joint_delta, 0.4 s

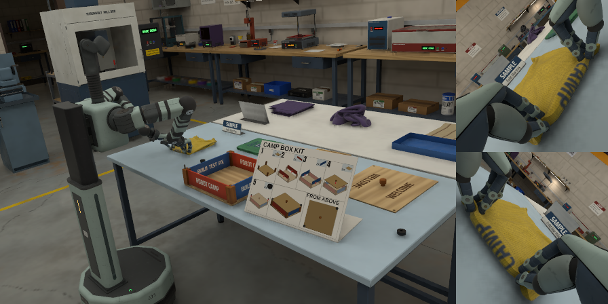R joints 100 29 39 117 -4 50 -55, 494 -58 820, 26 20 -94, 90 30 31, 0, tips 13 30 105, 18 41 105, 1 41 105, -11 39 103. L joints 100 32 38 119 -5 51 -58, 490 71 819, 26 -19 -95, -90 29 -31, 3, tips 15 -29 105, 19 -44 106, 3 -45 106, -11 -40 103. Torso joints 706. Base. Camera -827 -1928 1613, 62 71 -34, 72 -68 -10

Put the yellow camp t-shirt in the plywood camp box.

R527513531522578497550500t502526489i498487494m502492496r500499499 L531512515520559489543497t500476490i497517493m500507496r500501499 T499
